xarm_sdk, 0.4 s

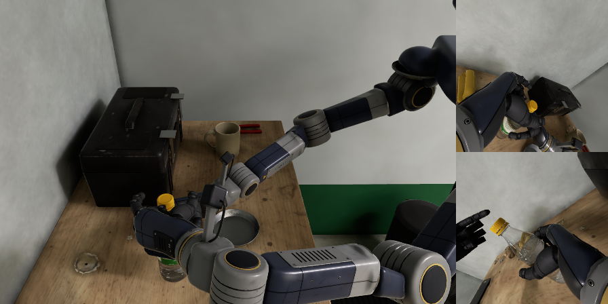R 728 236 113, 19 98 -10, 98 -20 0, 74, tips 15 2 124, 21 91 125, 4 93 125, -12 92 122, -28 97 106. L 720 261 250, 2 -97 -26, -100 -2 0, 51, tips 15 -2 125, 15 -91 126, 6 -44 74, -10 -40 66, -22 -39 59. Camera 617 720 663, -1 -82 -57, -100 1 0
right.set_servo_cartesian([728.3, 235.9, 113.0, 179.0, -84.3, 79.7])
right.set_gripper_position(657)
right.move_thumb(15.3, 2.4, 124.5)
right.move_index(20.9, 90.6, 125.3)
right.move_middle(4.1, 92.5, 125.2)
right.move_ring(-12.3, 92.5, 121.6)
right.move_little(-28.2, 97.0, 106.2)
left.set_servo_cartesian([719.8, 261.2, 249.6, 179.8, -74.9, -88.4])
left.set_gripper_position(449)
left.move_thumb(15.3, -1.8, 124.6)
left.move_index(15.3, -91.2, 125.6)
left.move_middle(6.1, -43.7, 73.8)
left.move_ring(-9.9, -40.0, 65.8)
left.move_little(-21.5, -39.2, 59.3)

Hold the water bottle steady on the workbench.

right.set_servo_cartesian([731.9, 251.8, 113.8, 179.6, -84.2, 78.9])
right.set_gripper_position(530)
right.move_thumb(15.3, 8.6, 124.4)
right.move_index(20.9, 82.3, 125.3)
right.move_middle(4.2, 84.3, 125.2)
right.move_ring(-12.3, 84.2, 121.6)
right.move_little(-27.2, 92.2, 108.5)
left.set_servo_cartesian([719.7, 261.1, 249.3, 179.7, -74.9, -88.4])
left.set_gripper_position(445)
left.move_thumb(15.3, -1.9, 124.6)
left.move_index(15.3, -90.8, 125.6)
left.move_middle(6.0, -43.7, 73.9)
left.move_ring(-9.9, -40.1, 65.7)
left.move_little(-21.4, -39.7, 59.3)
